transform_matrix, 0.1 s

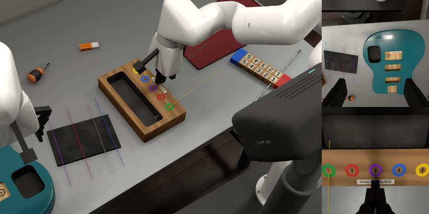R 484 -177 81, -1 11 -99, 100 5 0, 0. L 338 299 288, 0 0 -100, 0 100 0, 89. Camera -248 387 1164, 47 -37 -80, -54 -84 7
right matrix: -0.052 0.999 -0.006 0.484 0.993 0.053 0.108 -0.177 0.108 -0.001 -0.994 0.081; gripper: 0.000
left matrix: -1.000 0.000 0.000 0.338 0.000 1.000 0.000 0.299 0.000 0.000 -1.000 0.288; gripper: 0.089

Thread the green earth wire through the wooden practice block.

right matrix: -0.053 0.999 -0.004 0.484 0.995 0.053 0.083 -0.164 0.083 0.000 -0.997 0.076
